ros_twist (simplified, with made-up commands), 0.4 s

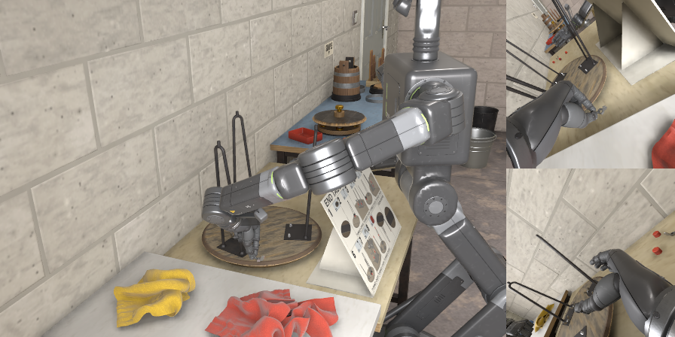R 293 -305 155, 64 77 4, 77 -64 5, 87, tips 15 -4 124, 21 98 125, 4 98 125, -13 98 121, -28 99 105. L 455 189 111, -10 -2 -100, 38 92 -5, 0, tips 15 -41 125, 16 -55 126, 6 -44 68, -10 -41 60, -21 -41 55. Base. Camera 381 1360 818, 5 -93 -37, -100 -4 -4

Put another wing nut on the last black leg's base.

right_twist: {linear: {x: -0.001, y: 0.001, z: 0.001}, angular: {x: 0.00, y: 0.00, z: 0.00}}
right_gripper: {position: 0.087}
right_thumb: {thumb_x: 0.000, thumb_y: 0.000, thumb_z: 0.000}
right_index: {index_x: 0.000, index_y: 0.000, index_z: 0.000}
right_middle: {middle_x: 0.000, middle_y: 0.000, middle_z: 0.000}
right_ring: {ring_x: 0.000, ring_y: 0.000, ring_z: 0.000}
right_little: {little_x: 0.000, little_y: 0.000, little_z: 0.000}
left_twist: {linear: {x: -0.081, y: -0.139, z: 0.127}, angular: {x: 0.01, y: 0.01, z: -0.05}}
left_gripper: {position: 0.000}
left_thumb: {thumb_x: 0.000, thumb_y: 0.000, thumb_z: 0.000}
left_index: {index_x: 0.000, index_y: 0.000, index_z: 0.000}
left_middle: {middle_x: 0.000, middle_y: 0.000, middle_z: 0.000}
left_ring: {ring_x: 0.000, ring_y: 0.000, ring_z: 0.000}
left_little: {little_x: 0.000, little_y: 0.000, little_z: 0.000}
cmd_vel: {linear: {x: 0.000, y: 0.000}, angular: {z: 0.000}}
